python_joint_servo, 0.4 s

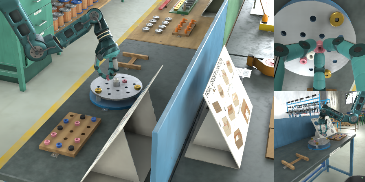R joints 8 14 106 -36 -98 -128, 457 -119 124, 0 -1 -100, -31 95 -1, 14, tips 0 -15 152, 13 8 152, -14 8 152. Torso joints 794. Base. Camera -131 -1537 940, 39 77 -50, 89 -45 1
arm.servo_j([0.139, 0.236, 1.853, -0.630, -1.702, -2.238])
arm.gripper.move(0.014)
arm.move_thumb(0.000, -0.015, 0.152)
arm.move_index(0.013, 0.008, 0.152)
arm.move_middle(-0.014, 0.008, 0.152)
torso.move(0.794)
base.move(0.000, 0.000, 0.000)

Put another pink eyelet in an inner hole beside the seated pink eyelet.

arm.servo_j([-0.017, 0.358, 1.604, -0.660, -1.679, -2.055])
arm.gripper.move(0.000)
arm.move_thumb(0.000, -0.002, 0.145)
arm.move_index(-0.002, -0.002, 0.142)
arm.move_middle(0.002, -0.001, 0.143)
